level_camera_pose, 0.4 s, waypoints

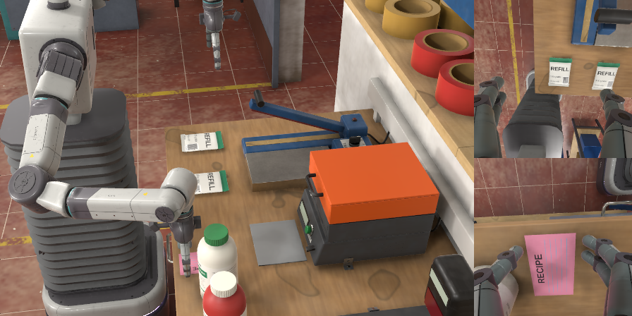R -157 1147 1112, 0 100 0, -13 0 99, 82, tips 0 -51 146, 12 48 147, -12 48 147. L -86 860 1699, 0 100 0, 13 0 -99, 126, tips 0 75 145, 12 -74 147, -12 -74 147. Camera 1171, -1 60 80, 100 2 0
R461787528500600500487500599082t500500500i500500500m500500500 L479715675500600500513500401126t500500500i500500500m500500500

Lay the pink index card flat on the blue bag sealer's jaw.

R461790528500600500487500599085i500503500m500503500
